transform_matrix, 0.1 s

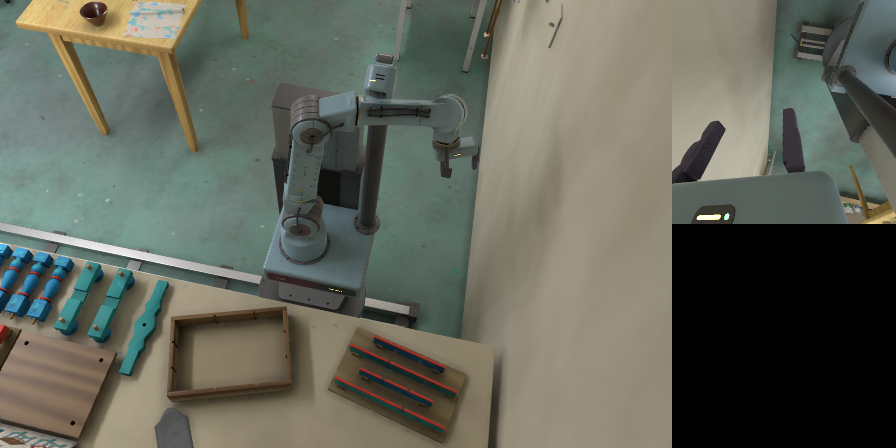R -13 381 349, 8 16 -98, 34 -93 -13, 72. Base. Camera 966 285 1554, -52 -10 -85, -22 98 1
matrix: 0.938 0.338 0.080 -0.013 0.322 -0.933 0.162 0.381 0.130 -0.126 -0.984 0.349; gripper: 0.072
base: 0.000 0.000 0.000

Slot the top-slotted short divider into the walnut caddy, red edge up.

base: 0.000 0.038 0.000
